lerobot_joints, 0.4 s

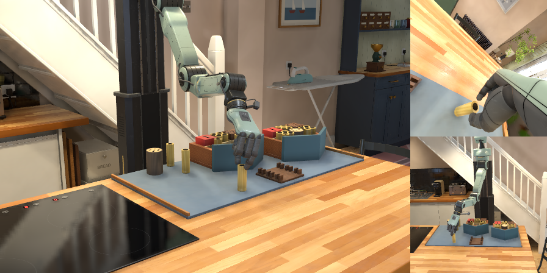R joints 21 36 64 -10 -63 -3, 759 -288 1036, -8 -19 -98, 94 -35 0, 20, tips 20 28 148, 20 84 150, 8 52 89, -13 49 79. Torso joints 831. Base. Camera 1712 -1405 1494, -69 68 -25, 71 71 0
{"j1.pos": 20.9, "j2.pos": 36.4, "j3.pos": 63.9, "j4.pos": -10.3, "j5.pos": -63.2, "j6.pos": -2.9, "grip.pos": 18, "thumb_x.pos": 19.5, "thumb_y.pos": 28.4, "thumb_z.pos": 148.3, "index_x.pos": 19.9, "index_y.pos": 83.6, "index_z.pos": 150.0, "middle_x.pos": 7.9, "middle_y.pos": 51.9, "middle_z.pos": 89.0, "ring_x.pos": -13.3, "ring_y.pos": 48.7, "ring_z.pos": 79.3, "t1.pos": 830.6, "forward.pos": 0.0, "left.pos": 0.0, "turn_left.pos": 0.0}

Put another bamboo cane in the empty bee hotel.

{"j1.pos": 20.9, "j2.pos": 36.3, "j3.pos": 61.7, "j4.pos": -10.6, "j5.pos": -60.9, "j6.pos": -2.5, "grip.pos": 16, "thumb_x.pos": 19.7, "thumb_y.pos": 29.0, "thumb_z.pos": 148.3, "index_x.pos": 20.2, "index_y.pos": 83.4, "index_z.pos": 149.9, "middle_x.pos": 8.0, "middle_y.pos": 52.1, "middle_z.pos": 89.9, "ring_x.pos": -13.3, "ring_y.pos": 48.5, "ring_z.pos": 79.6, "t1.pos": 830.6, "forward.pos": 0.1, "left.pos": 0.0, "turn_left.pos": 0.0}
